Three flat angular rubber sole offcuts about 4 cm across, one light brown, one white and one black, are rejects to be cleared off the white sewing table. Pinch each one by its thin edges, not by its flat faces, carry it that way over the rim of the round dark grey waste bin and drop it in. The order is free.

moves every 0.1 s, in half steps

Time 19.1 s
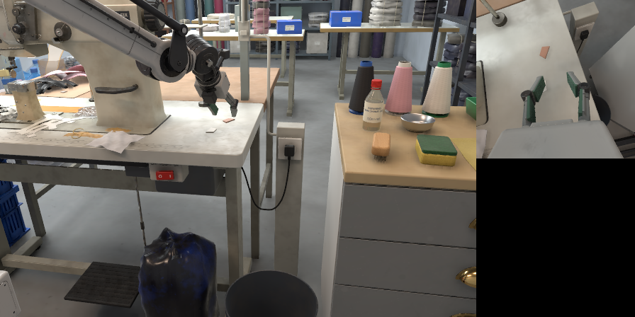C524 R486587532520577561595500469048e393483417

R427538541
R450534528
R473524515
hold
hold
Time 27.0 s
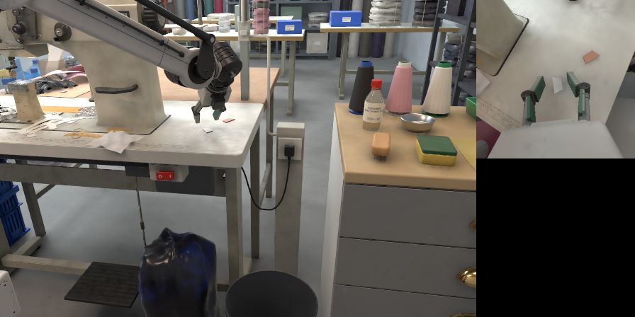C524 R474592536474577559591500541048e404494424

R499502498500494500500
hold
hold
hold
R500510500498500501500
R500520500
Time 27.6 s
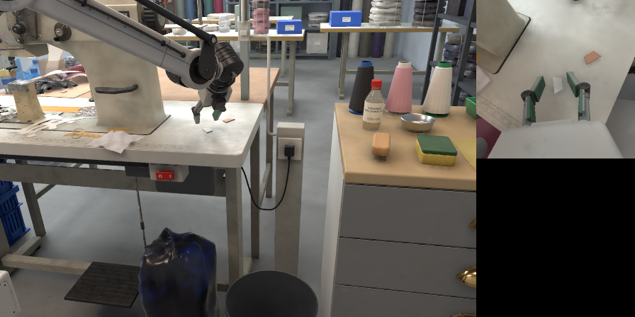C524 R474592536473577558590500543048e404494424

R500532500
R500538500
R500534500
R500528500
hold
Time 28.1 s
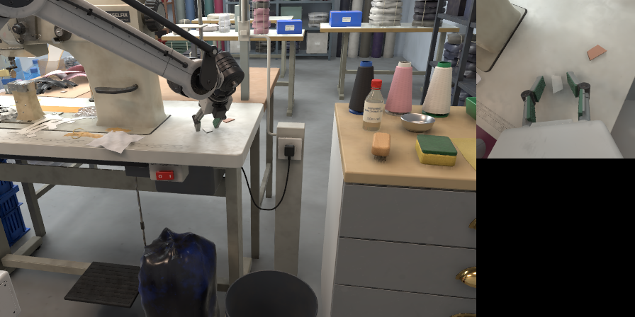C524 R474599536472577558590500543048e406497426

hold
hold
R500504500500500500490
R500504500500500500490
R500504500498500501490
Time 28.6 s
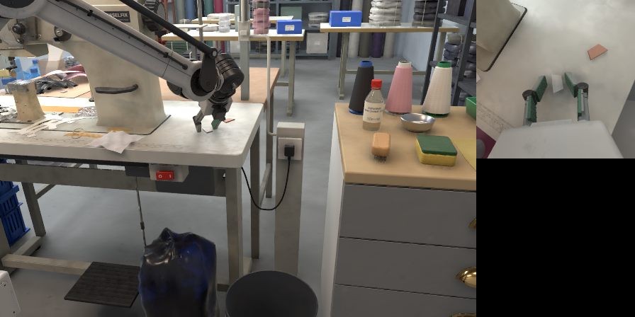C524 R474599536472576558590500543039e406497426

R501504502498500501460
hold
hold
hold
hold
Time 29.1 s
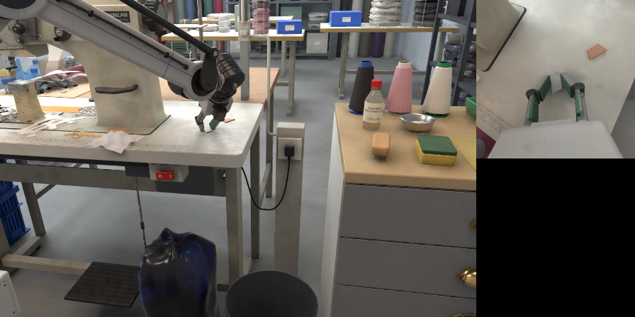C524 R474599536472577558590500543022e406497426

R498498501
R498486501
R498468501500500500500
R500450500
R499446498
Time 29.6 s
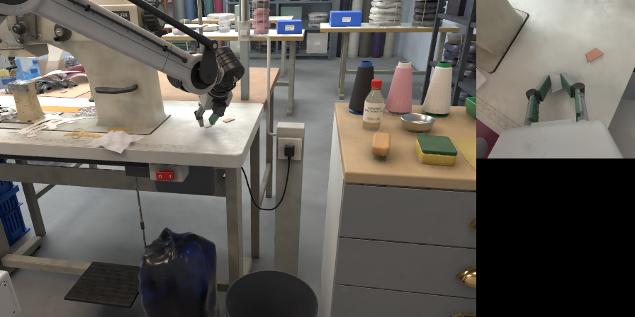C524 R474594536472577558590500543022e405496425

R500452500
R500464500
hold
hold
R500498500
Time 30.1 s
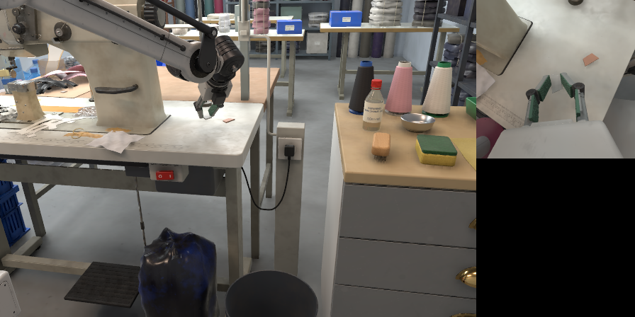C524 R474588536472577558590500543022e403493423

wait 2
R518498490
R537496479500502500500
R568494460
R592492444500504500500
R610494431500504500500
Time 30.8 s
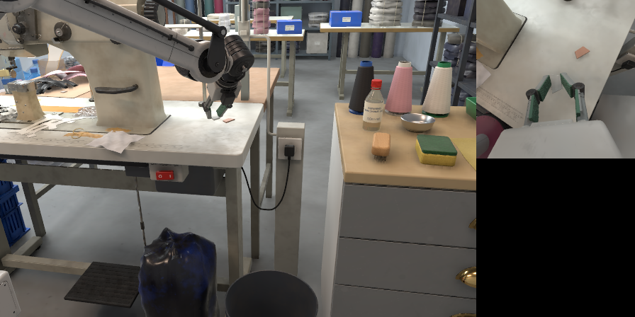C524 R480588532473577558591500542022e407495421

R621498422500506500500
R622506418499508498500
R621516417499510498500
R617530415499514498500
R610544413500516500500
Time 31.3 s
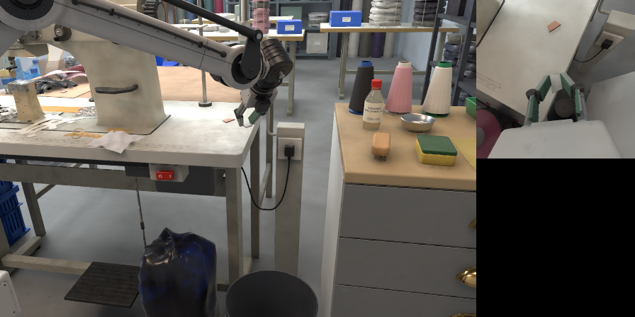C524 R504589516476577559593500538022e418502416

R597564414500520500500
R583584415499524498500
R561604421499526498500
R547616425499530498500
R531626431499530498500
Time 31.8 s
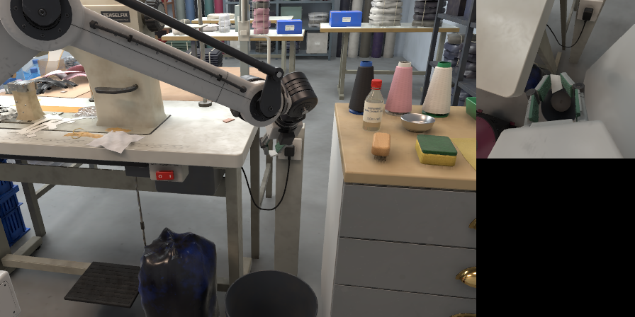C524 R521604499485577562597500523022e427508410

R519630436497532500500
R509634440497532500500
R504636444497532500500
R501638446497532500500
R500638448497532500500
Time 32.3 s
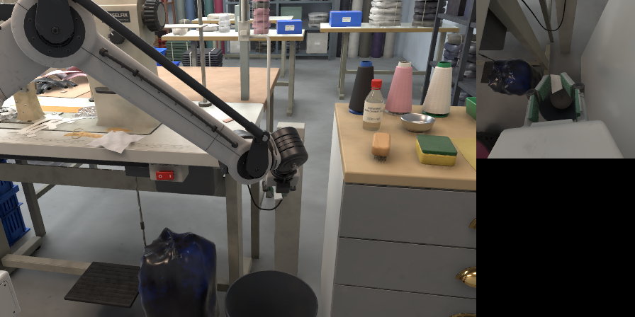C524 R525630487499577564600500501022e432514408

R498640449498532501500
R497640450500532500500
R496640453500532500500
R496640453497530500500
R496640456497530500500
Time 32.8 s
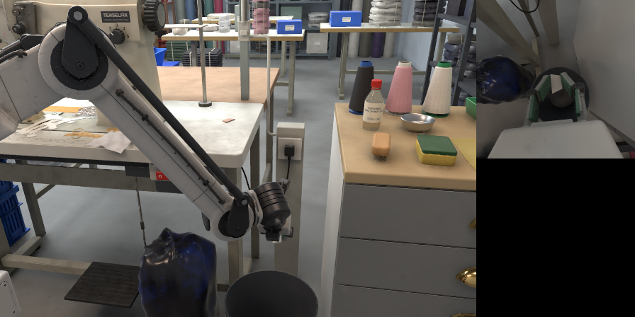C524 R524661476515577562597500477022e439527408

R497640460497528500500
R497630466497524500500
R498616473498520501500
R497590479500514500500
R498566486500510500526
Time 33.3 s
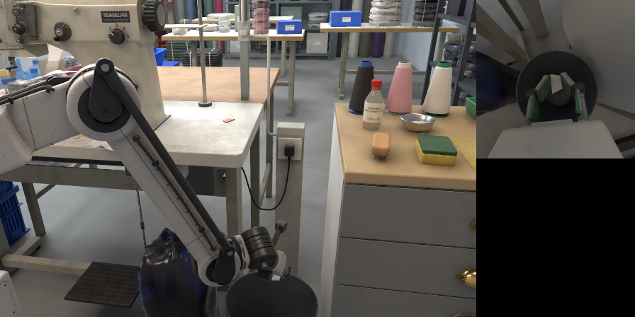C524 R524687469524577558592500461022e445545409

R498538491
hold
hold
hold
hold
